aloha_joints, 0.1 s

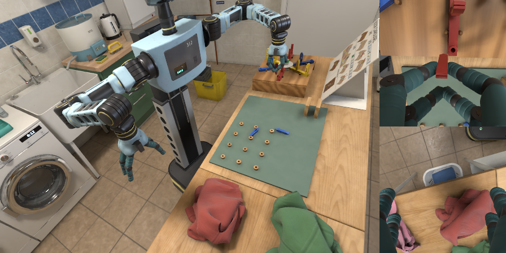R joints -51 85 69 114 -86 107 110, 361 -440 258, 0 0 -100, 0 100 0, 112, tips 19 -66 131, 19 66 131, -19 66 131, -19 -66 131. L joints 87 97 -88 125 -90 89 44, 349 393 167, 0 0 -100, 96 28 0, 5, tips 18 10 129, 19 -11 130, -19 -4 131, -19 5 130. Torso joints 726. Base. Camera 840 -543 776, -62 40 -68, 68 71 -19
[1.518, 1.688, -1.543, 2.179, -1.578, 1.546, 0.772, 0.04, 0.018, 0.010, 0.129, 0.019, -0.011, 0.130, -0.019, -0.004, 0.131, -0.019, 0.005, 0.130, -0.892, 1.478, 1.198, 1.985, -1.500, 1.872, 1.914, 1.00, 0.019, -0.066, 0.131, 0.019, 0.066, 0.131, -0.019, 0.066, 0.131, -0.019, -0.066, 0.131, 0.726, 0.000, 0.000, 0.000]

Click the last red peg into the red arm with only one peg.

[1.506, 1.694, -1.548, 2.172, -1.592, 1.535, 0.761, 0.00, 0.018, -0.017, 0.113, 0.019, 0.029, 0.099, -0.019, 0.035, 0.096, -0.019, -0.033, 0.097, -0.891, 1.478, 1.199, 1.985, -1.499, 1.875, 1.914, 1.00, 0.019, -0.066, 0.131, 0.019, 0.066, 0.131, -0.019, 0.066, 0.131, -0.019, -0.066, 0.131, 0.725, 0.000, 0.000, 0.000]
